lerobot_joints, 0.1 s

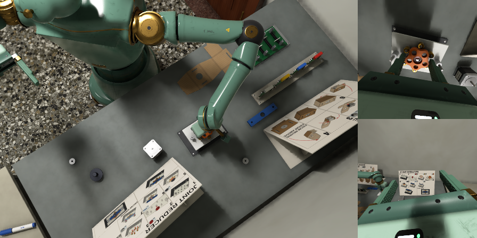R joints 111 44 -49 135 -131 70 20, 440 -32 520, 60 78 -14, 79 -57 22, 110. L joints 79 101 -81 122 -120 87 40, 351 479 85, 0 -1 -100, 70 -71 1, 60. Torso joints 203. Base. Camera 588 420 1241, -22 -4 -98, -18 98 0
{"right_j1.pos": 111.4, "right_j2.pos": 44.2, "right_j3.pos": -48.6, "right_j4.pos": 135.2, "right_j5.pos": -131.3, "right_j6.pos": 70.1, "right_j7.pos": 20.5, "right_grip.pos": 100, "left_j1.pos": 79.3, "left_j2.pos": 101.3, "left_j3.pos": -81.1, "left_j4.pos": 121.6, "left_j5.pos": -119.6, "left_j6.pos": 87.4, "left_j7.pos": 40.1, "left_grip.pos": 55, "t1.pos": 202.8, "forward.pos": 0.0, "left.pos": 0.0, "turn_left.pos": 0.0}

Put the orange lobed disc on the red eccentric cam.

{"right_j1.pos": 111.4, "right_j2.pos": 44.2, "right_j3.pos": -48.6, "right_j4.pos": 135.2, "right_j5.pos": -131.3, "right_j6.pos": 70.1, "right_j7.pos": 20.5, "right_grip.pos": 100, "left_j1.pos": 78.9, "left_j2.pos": 101.0, "left_j3.pos": -81.8, "left_j4.pos": 121.4, "left_j5.pos": -119.7, "left_j6.pos": 86.2, "left_j7.pos": 40.7, "left_grip.pos": 44, "t1.pos": 202.8, "forward.pos": 0.2, "left.pos": 0.0, "turn_left.pos": 0.0}
